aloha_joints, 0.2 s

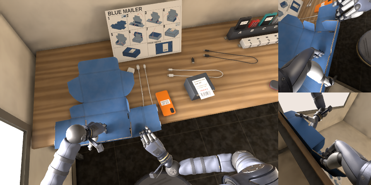R joints 10 29 -76 101 -106 -62 95, 420 -8 822, 96 10 -24, 18 43 88, 0, tips 16 36 124, 22 50 125, 4 47 124, -12 44 120, -28 88 110. L joints 38 46 -44 109 63 -83 -10, 466 206 836, -16 24 -96, -54 79 29, 96, tips 15 7 123, 21 -106 124, 4 -105 125, -12 -107 122, -28 -103 103. Torso joints 674. Base. Camera 189 93 1777, 42 -16 -89, -37 -93 -1
[0.664, 0.811, -0.776, 1.908, 1.094, -1.443, -0.172, 1.00, 0.015, 0.007, 0.123, 0.021, -0.106, 0.124, 0.004, -0.105, 0.125, -0.012, -0.107, 0.122, -0.028, -0.103, 0.103, 0.167, 0.500, -1.328, 1.757, -1.849, -1.077, 1.656, 0.00, 0.016, 0.036, 0.124, 0.022, 0.050, 0.125, 0.004, 0.047, 0.124, -0.012, 0.044, 0.120, -0.028, 0.088, 0.110, 0.674, 0.000, 0.000, 0.000]

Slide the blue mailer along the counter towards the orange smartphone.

[0.675, 0.760, -0.804, 1.929, 1.054, -1.465, -0.113, 1.00, 0.015, 0.008, 0.123, 0.021, -0.106, 0.124, 0.004, -0.107, 0.125, -0.012, -0.107, 0.122, -0.028, -0.104, 0.103, 0.155, 0.570, -1.325, 1.791, -1.858, -1.090, 1.690, 0.00, 0.016, 0.062, 0.112, 0.018, 0.031, 0.116, 0.005, 0.044, 0.121, -0.012, 0.044, 0.120, -0.028, 0.089, 0.110, 0.674, 0.000, 0.000, 0.000]
